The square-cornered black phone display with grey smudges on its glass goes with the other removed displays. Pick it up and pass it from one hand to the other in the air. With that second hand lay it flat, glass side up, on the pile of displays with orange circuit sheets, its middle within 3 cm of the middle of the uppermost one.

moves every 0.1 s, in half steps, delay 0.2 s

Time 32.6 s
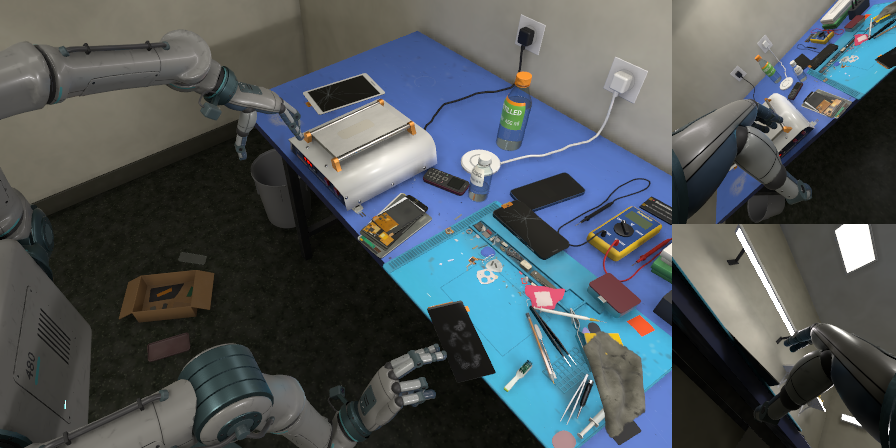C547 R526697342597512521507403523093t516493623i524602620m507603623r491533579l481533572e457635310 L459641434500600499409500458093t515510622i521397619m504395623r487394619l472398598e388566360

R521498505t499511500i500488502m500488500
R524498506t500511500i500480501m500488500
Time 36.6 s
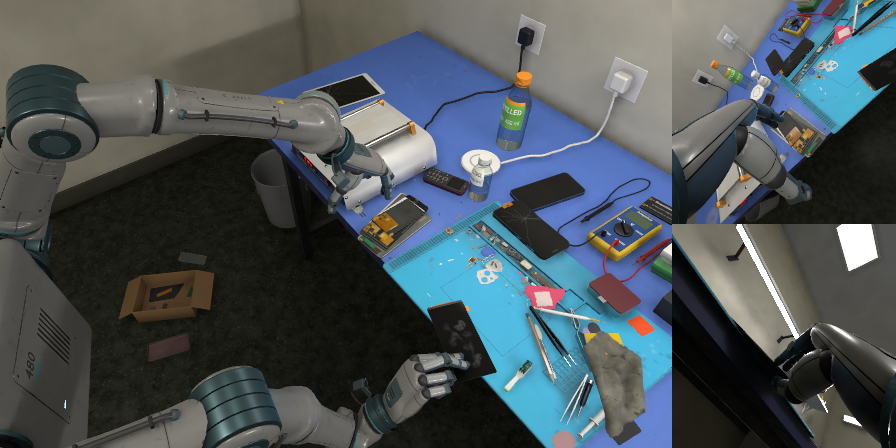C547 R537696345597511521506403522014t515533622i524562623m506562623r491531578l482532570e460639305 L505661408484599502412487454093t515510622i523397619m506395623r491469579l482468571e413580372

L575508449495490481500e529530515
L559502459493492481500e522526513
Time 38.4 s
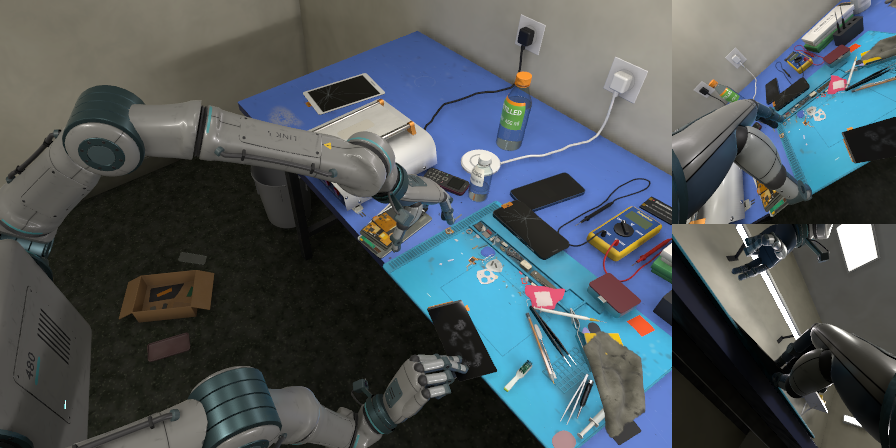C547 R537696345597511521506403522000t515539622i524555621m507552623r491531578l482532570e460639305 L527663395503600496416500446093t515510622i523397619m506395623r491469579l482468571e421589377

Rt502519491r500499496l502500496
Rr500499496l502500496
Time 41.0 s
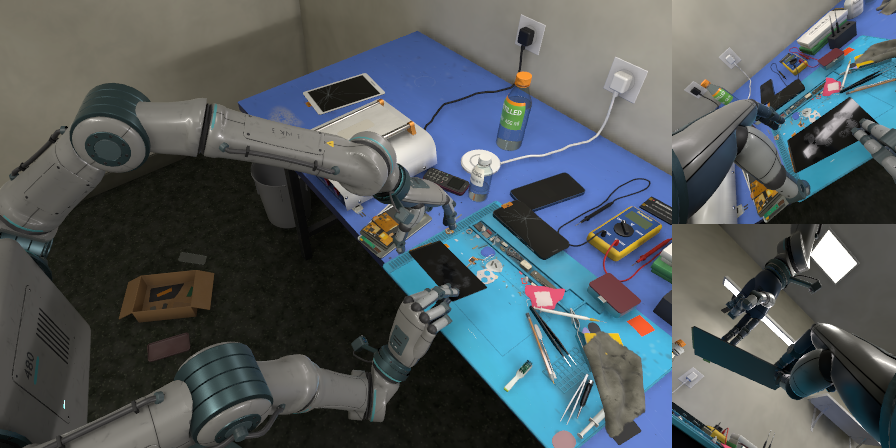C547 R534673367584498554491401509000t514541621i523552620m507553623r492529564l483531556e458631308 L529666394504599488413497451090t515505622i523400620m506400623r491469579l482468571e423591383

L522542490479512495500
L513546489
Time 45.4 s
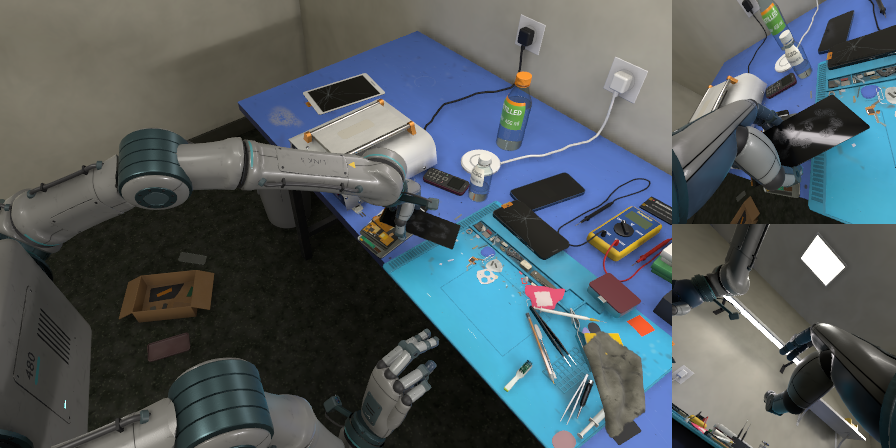C547 R522673340584498554491401509059t515511622i523585623m506585623r491532579l482532570e462620298 L521682420502600493470494405049t515485622i524415623m506427622r492471563l483469556e431606376

L479504548507466508500
L481508547507468506500
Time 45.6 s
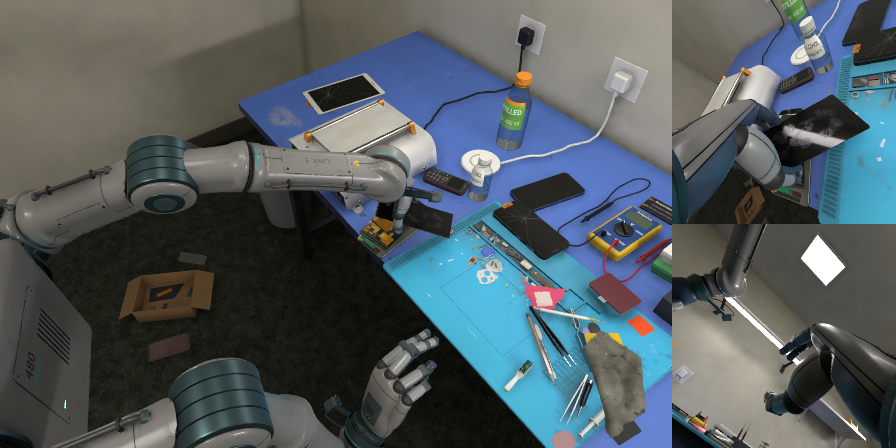C547 R522673340584498554491401510059t515511622i523585623m506585623r491532579l482532570e462620298 L518683425500600496483496402049t515485622i524415623m506427622r492471563l483469556e432610378

L486514537504474505500
L490520525504482505500
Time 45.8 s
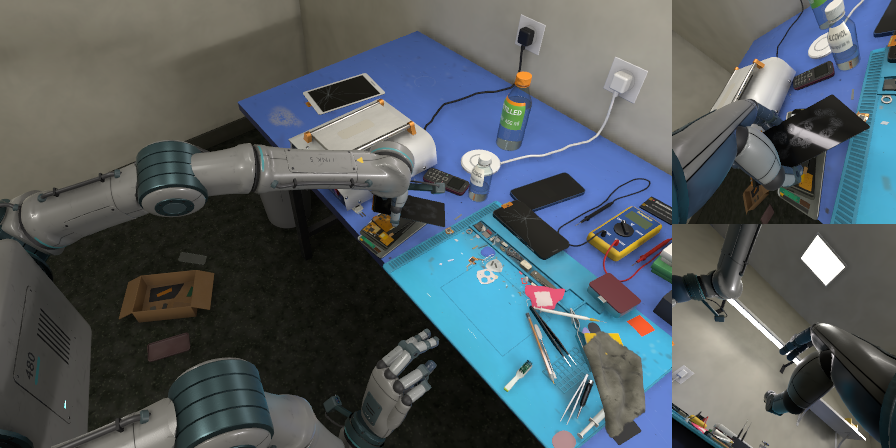C547 R522673340584498554491401510059t515511622i523585623m506585623r491532579l482532570e462620298 L516684430498600498495498400049t515485622i524415623m506427622r492471563l483469556e434615381

L494524513503490503500
L498520505
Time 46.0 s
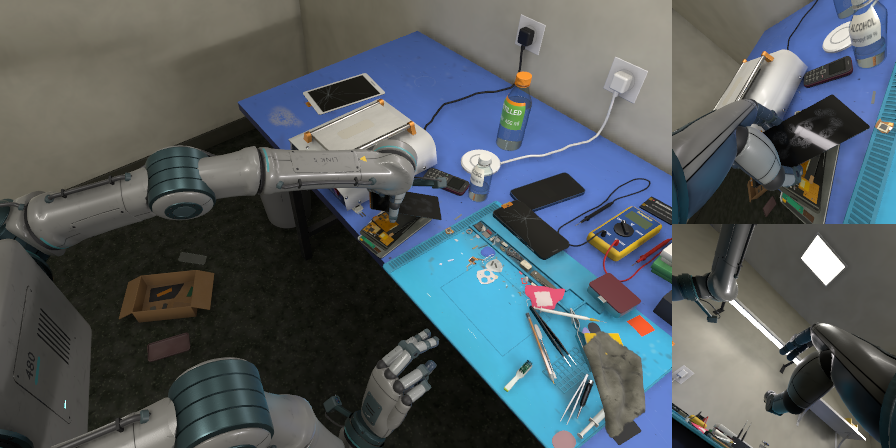C547 R522673340584498554491401510059t515511622i523585623m506585623r491532579l482532570e462620298 L515686434496600499503499400049t515485622i524415623m506427622r492471563l483469556e434620383

L500512500
hold
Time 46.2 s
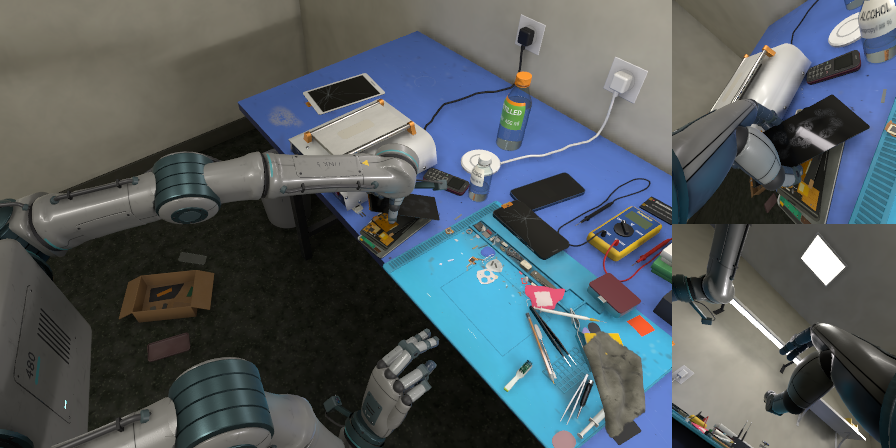C547 R522673340584498554491401510059t515511622i523585623m506585623r491532579l482532570e462620298 L514688434496600500504500400049t515485622i524415623m506427622r492471563l483469556e435622384

L500500500
hold
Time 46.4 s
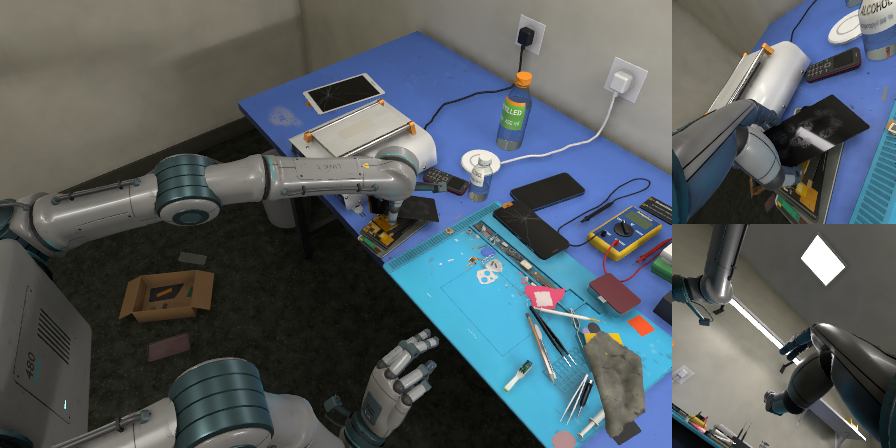C547 R522673340584498554491401509059t515511622i523585623m506585623r491532579l482532570e462620298 L514689434496600500504500400049t515485622i524415623m506427622r492471563l483469556e435622384

hold
L500502500
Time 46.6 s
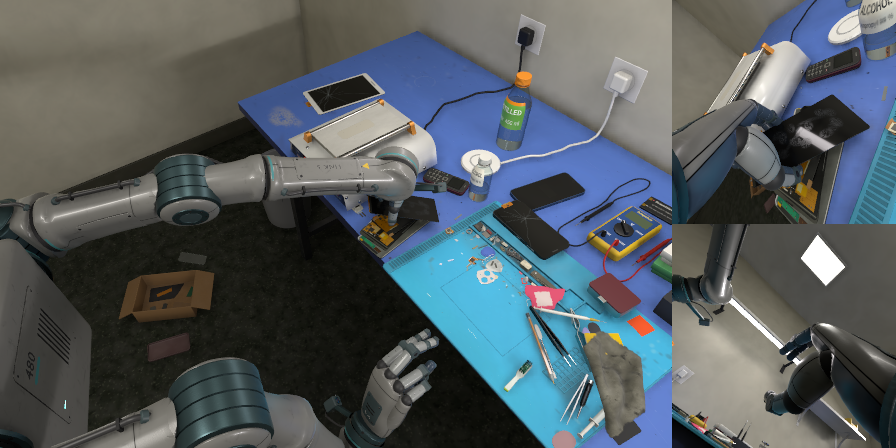C547 R522673340584498554491401509059t515511622i523585623m506585623r491532579l482532570e462620298 L514689434496600500504500400049t515485622i524415623m506427622r492471563l483469556e435622384

L500504500
L500506500
L502508499
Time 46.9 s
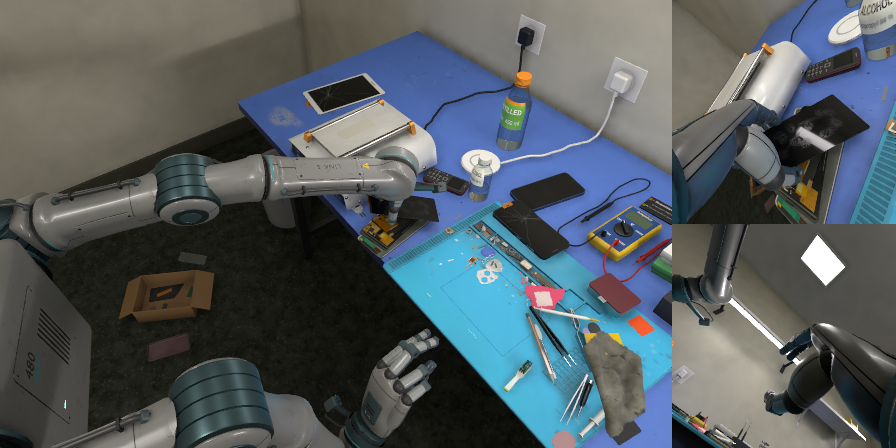C547 R522673340584498554491401509059t515511622i523585623m506585623r491532579l482532570e462620298 L514689434496600500504500400049t515485622i524415623m506427622r492471563l483469556e435622384

L502512499
L500512500
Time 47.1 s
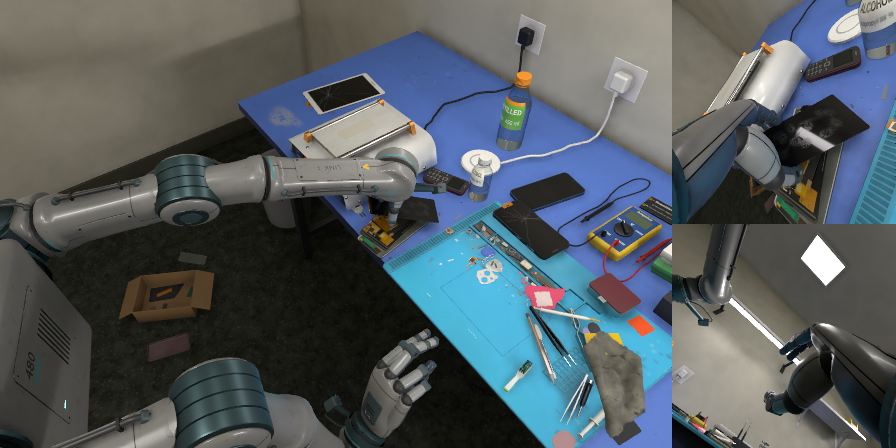C547 R522673340584498554491401509059t515511622i523585623m506585623r491532579l482532570e462620298 L514689434496600500504500400049t515485622i524415623m506427622r492471563l483469556e435622384

L498512501
L500512500
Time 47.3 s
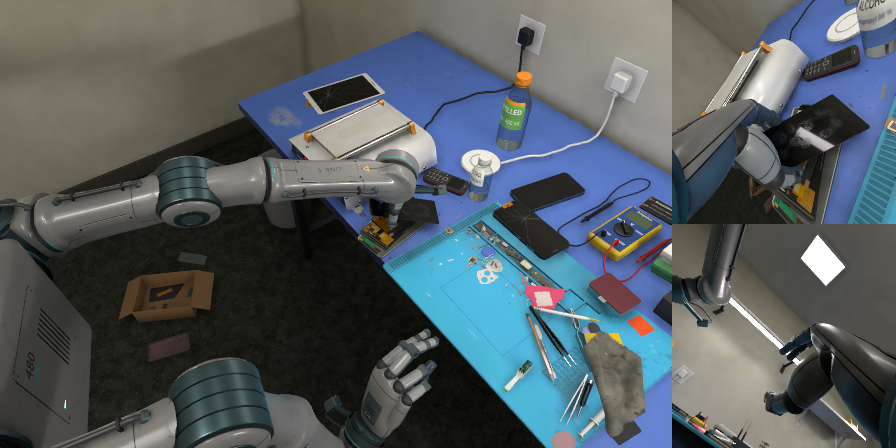C547 R522673340584498554491401509059t515511622i523585623m506585623r491532579l482532570e462620298 L515691434496600500504500400049t515485622i524415623m506427622r492471563l483469556e435624384

L500512500
L500500500
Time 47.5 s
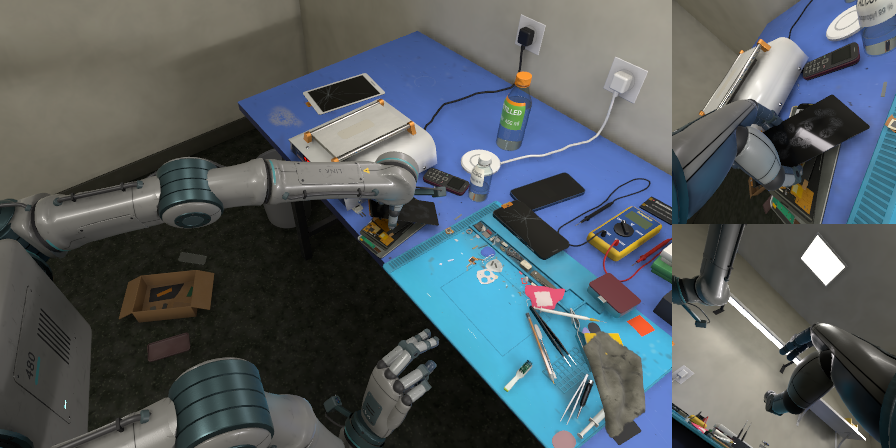C547 R522673340584498554491401509059t515511622i523585623m506585623r491532579l482532570e462620298 L514692434496600500504500400049t515485622i524415623m506427622r492471563l483469556e435625384

hold
hold
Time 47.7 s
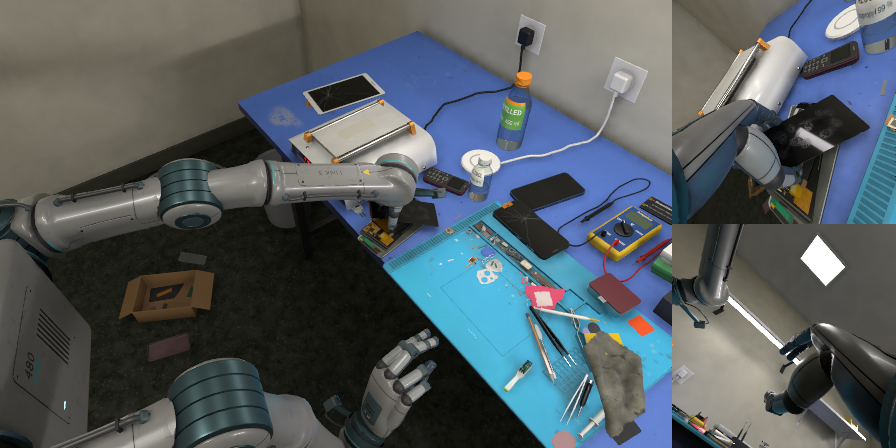C547 R522673340584498554491401509059t515511622i523585623m506585623r491532579l482532570e462620298 L514692434496600500504500400049t515485622i524415623m506427622r492471563l483469556e435625384

hold
hold
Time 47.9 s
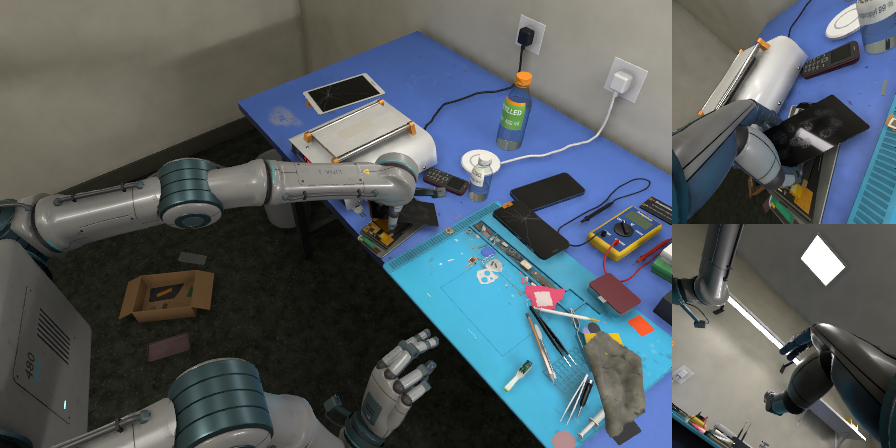C547 R522673340584498554491401510059t515511622i523585623m506585623r491532579l482532570e462620298 L515692434496600500504500400049t515485622i524415623m506427622r492471563l483469556e435624384

hold
L500498500
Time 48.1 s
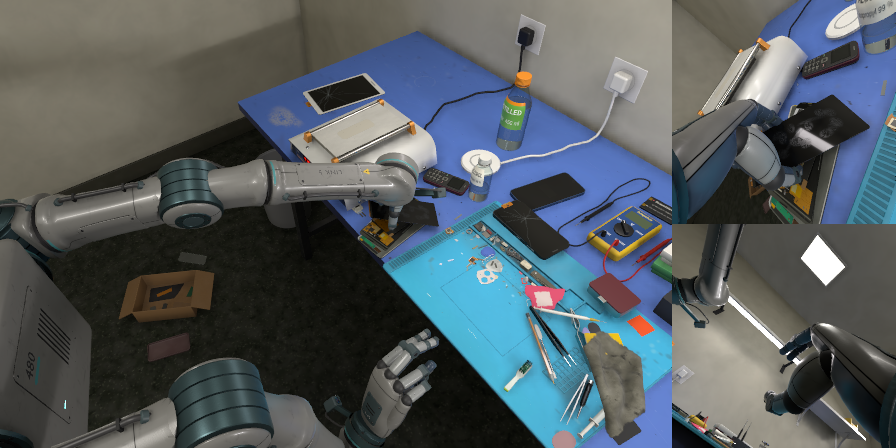C547 R522673340584498554491401509059t515511622i523585623m506585623r491532579l482532570e462620298 L514692434496600500504500400049t516485622i524415623m506427622r492471563l483469556e435625384

hold
hold
hold
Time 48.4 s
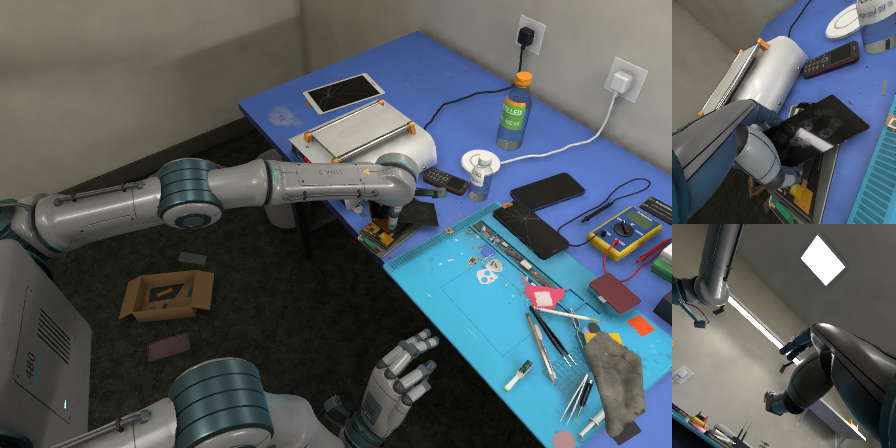C547 R522673340584498554491401509059t515511622i523585623m506585623r491532579l482532570e462620298 L514692434496600500504500400049t516485622i524415623m506427622r492471563l483469556e435624384

Lt501494499i499506500m500501500
Lt500499500i501500500m500501500r500500499
Lt500502500i500498500m500498500r500500499
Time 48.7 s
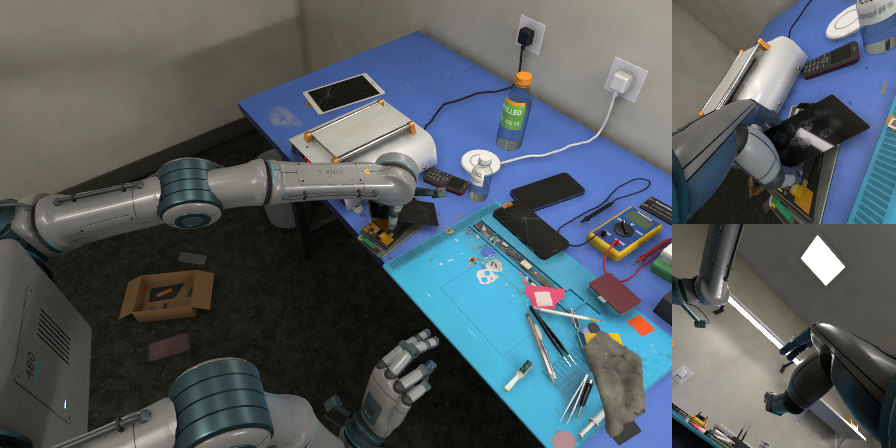C547 R522673340584498554491401509059t515511622i523585623m506585623r491532579l482532570e462620298 L514692434496600500504500400049t516485622i524415623m506427622r492471563l483469556e435624384

Lt500505500i500497500m500496500r499500500
Lt500511500i499492499m500483501r500500503l500500502
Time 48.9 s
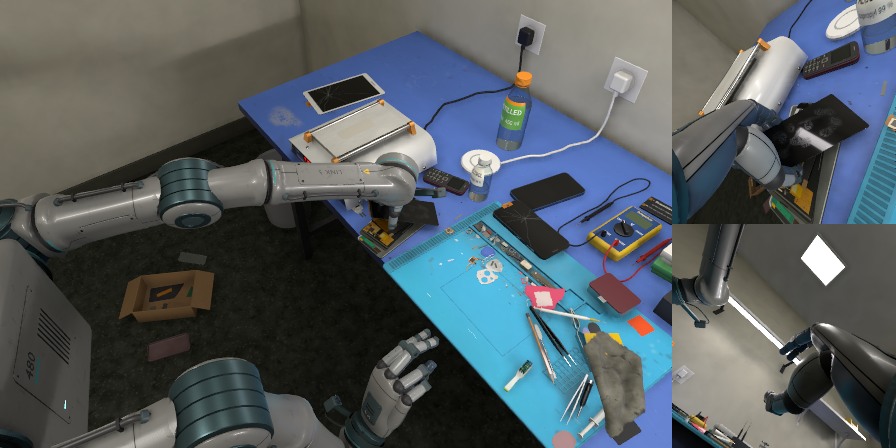C547 R522673340584498554491401509059t515511622i523585623m506585623r491532579l482532570e462620298 L514692434496600500504500400052t516486622i524412623m506426622r493471563l483469556e435624384

Lt499519499i499485496m500476500r499499506l500500505
Lt499514500i500490498m500482501l500499510
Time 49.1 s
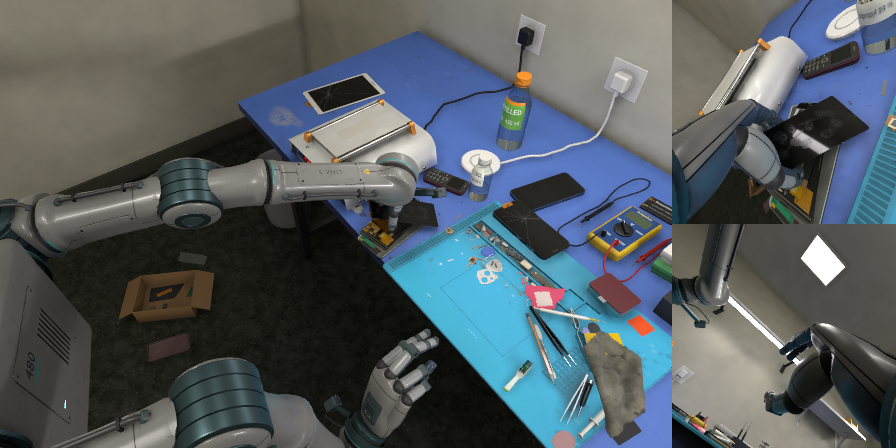C547 R522673340584498554491401509059t515511622i523585623m506585623r491532579l482532570e462620298 L514692434496600500504500400062t516491622i524409623m506420622r492471564l483469557e435624384

Lt500505500i500498500m500491500r499498509l500499506
Lt500499500r500499507l500500506
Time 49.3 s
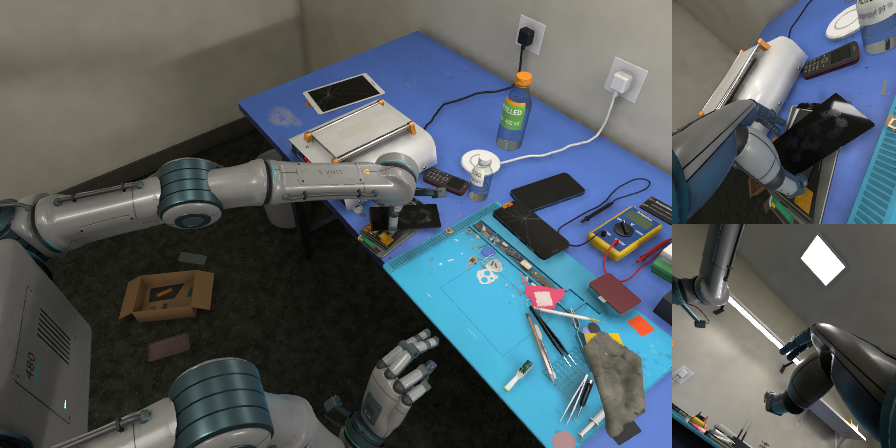C547 R522673340584498554491401509059t515511622i523585623m506585623r491532579l482532570e462620298 L514692434496600500504500400087t515504622i523399620m506404623r492470569l482469561e435624384

Lr500500505l500500505
L500494500r500499503l500499506
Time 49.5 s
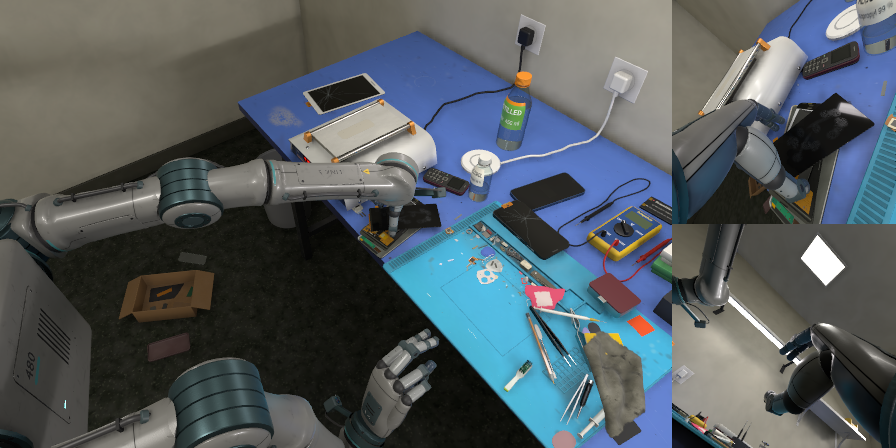C547 R522673340584498554491401509059t515511622i523585623m506585623r491532579l482532570e462620298 L514692434496600500504500400087t515503622i524401621m506402623r492469574l482469565e435624384

L500486500l500499502
L499470498l500499502
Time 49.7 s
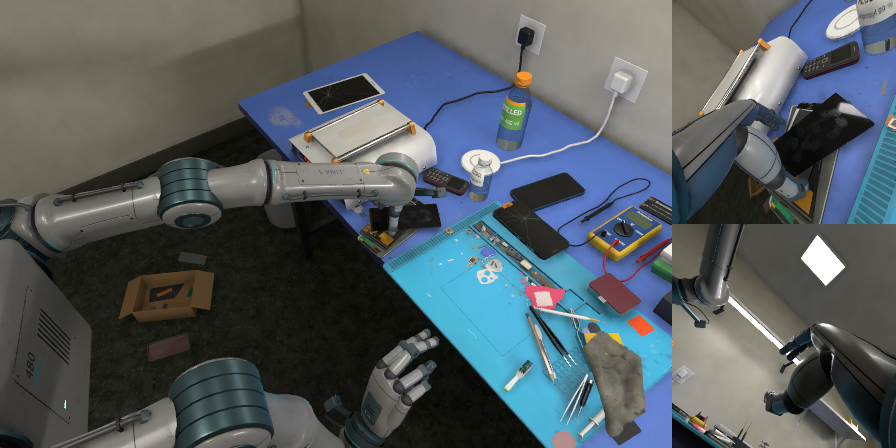C547 R522673340584498554491401509059t515511622i523585623m506585623r491532579l482532570e462620298 L514691434496600500504500400086t515503622i523402621m506402623r492469577l482469568e435624384

L497454499
L492440495
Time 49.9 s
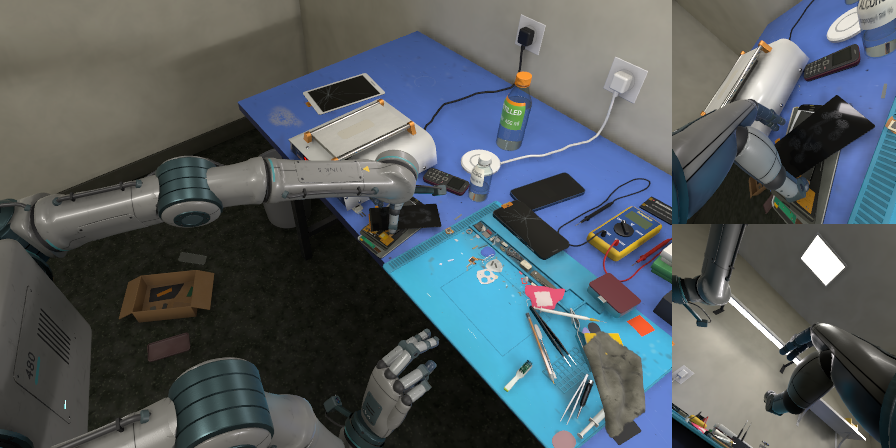C547 R522673340584498554491401509059t515511622i523585623m506585623r491532579l482532570e462620298 L514689434496600500504500400086t515503622i523402621m506402623r492468578l482468569e435622384

L479434489
L465430481
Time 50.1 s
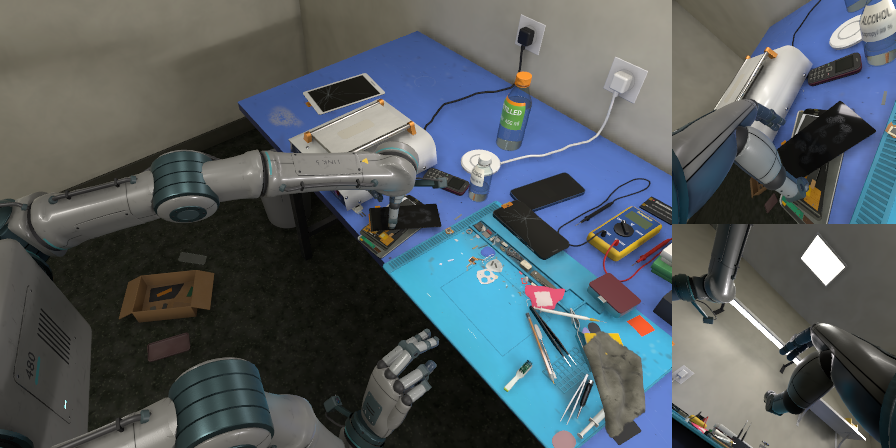C547 R522673340584498554491401509059t515511622i523585623m506585623r491532579l482532570e462620298 L514683434496600500504500400086t515503622i523402621m506402623r492468578l482468570e434617382

L452430473e462402467
L443432468e452400479
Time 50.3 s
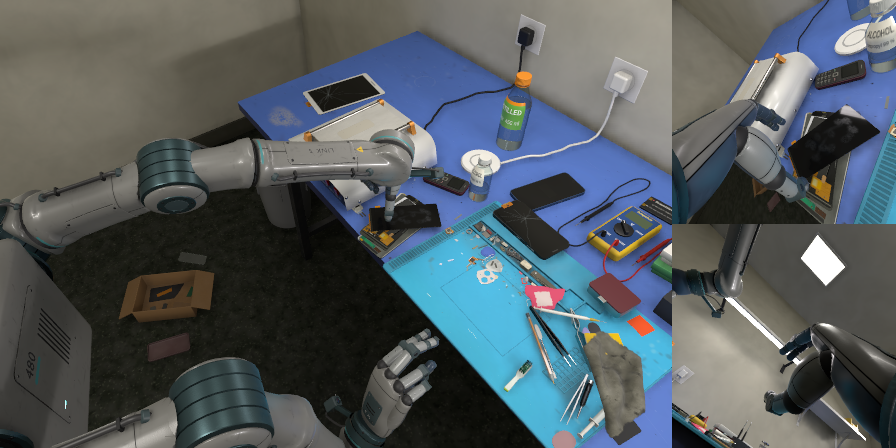C547 R522673340584498554491401509059t515511622i523585623m506585623r491532579l482532570e462620298 L510675432496600500504500400086t515503622i523402621m506402623r492468578l482468570e431608378

L445438467e449412489
L455450472e455434500
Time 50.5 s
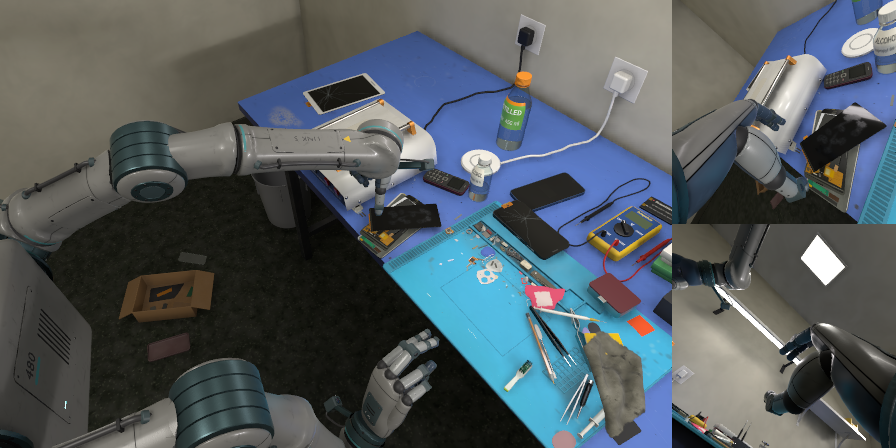C547 R522673340584497554491401509059t515511622i523585623m506585623r491532579l482532570e462620298 L505668428497600500504500400086t515503622i523402621m506402623r492468578l482468570e426596375

L472466481e469458509
L486482490e483480511
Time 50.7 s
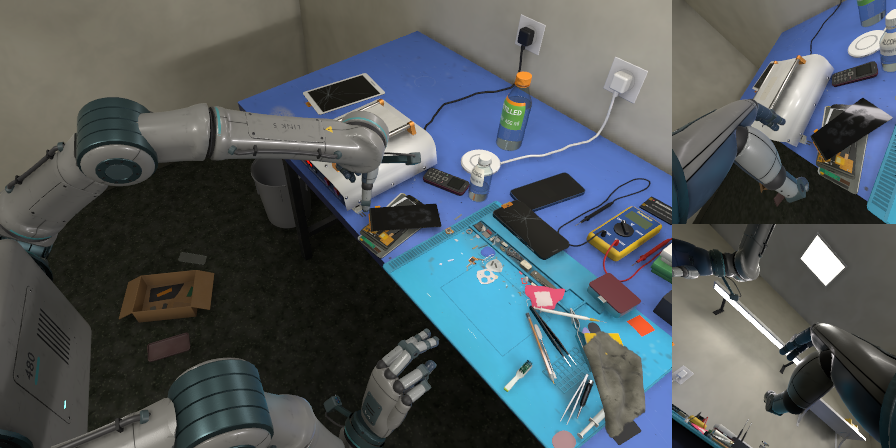C547 R522673340584497554491401509059t515511622i523585623m506585623r491532579l482532570e462620298 L499662425497600500504500400086t515503622i523402621m506402623r492468578l482468570e421588375

Le494492507
hold
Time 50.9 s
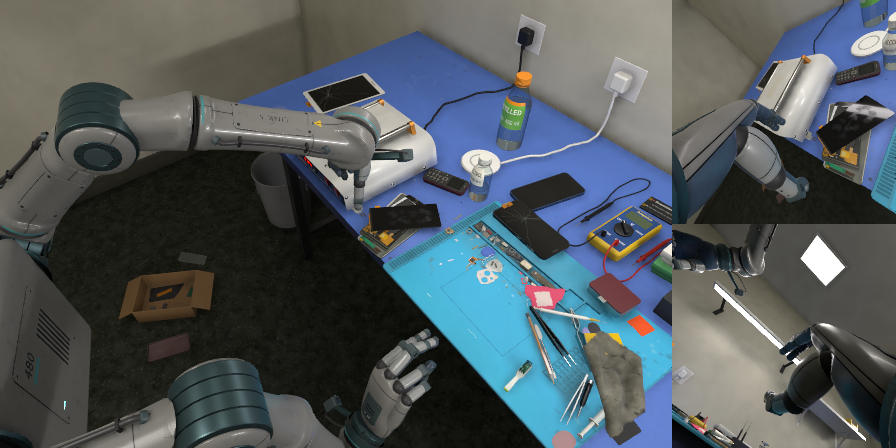C547 R522673340584498554491401509059t515511622i523585623m506585623r491532579l482532570e462620298 L498659424496600500504500400086t515503622i523402621m506402623r492468578l482468570e419586376

L500500500
hold
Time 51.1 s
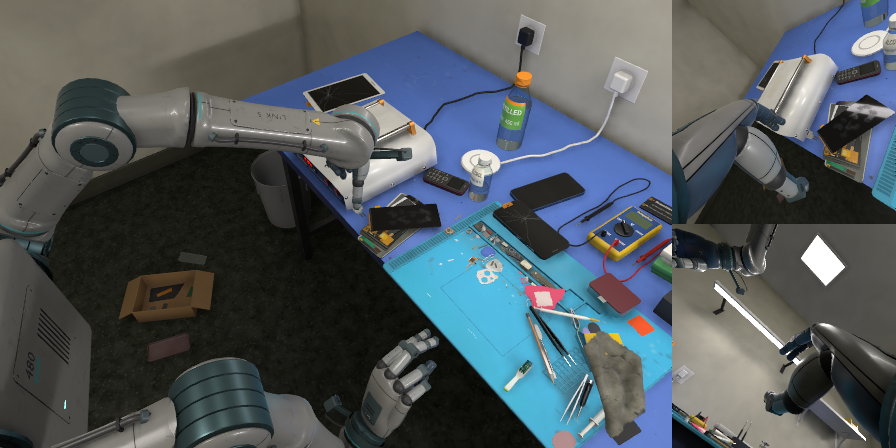C547 R522673340584498554491401509059t515511622i523585623m506585623r491532579l482532570e462620298 L498659423496600500504500400086t515503622i523402621m506402623r492468578l482468570e419585376

hold
hold
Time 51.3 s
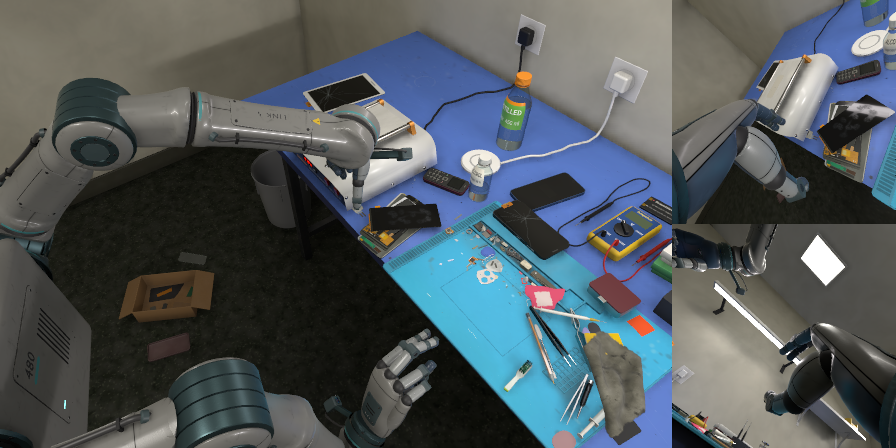C547 R522673340584498554491401509059t515511622i523585623m506585623r491532579l482532570e462620298 L498659423496600500504500400086t515503622i523402621m506402623r492468578l482468570e419586376

hold
hold
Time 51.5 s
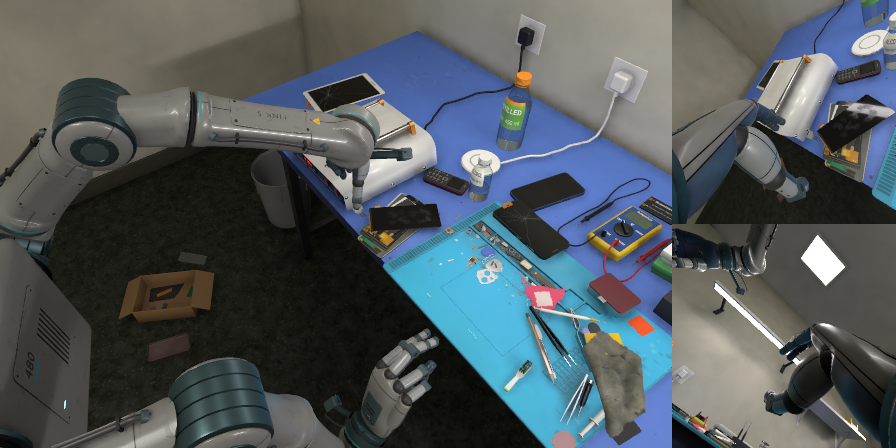C547 R522673340584498554491401509059t515511622i523585623m506585623r491532579l482532570e462620298 L498659423496600500504500400086t515503622i523402621m506402623r492468578l482468570e419586376

hold
hold
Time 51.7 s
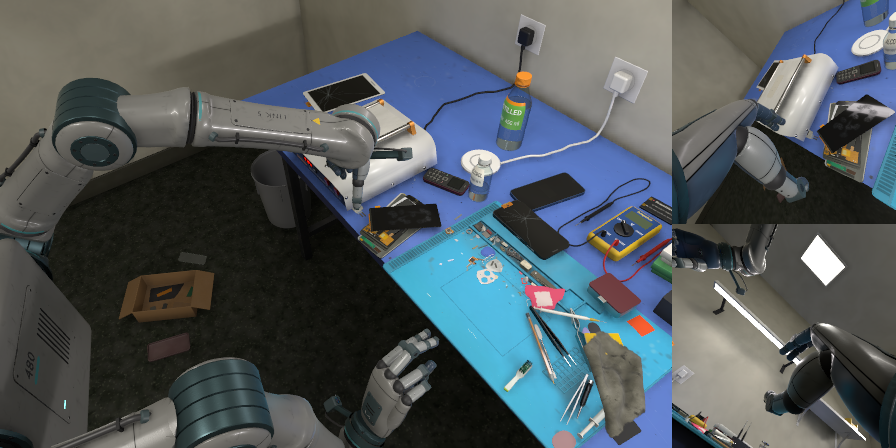C547 R522673340584498554491401509059t515511622i523585623m506585623r491532579l482532570e462620298 L498659423496600500504500400086t515503622i523402621m506402623r492468578l482468570e419586376

hold
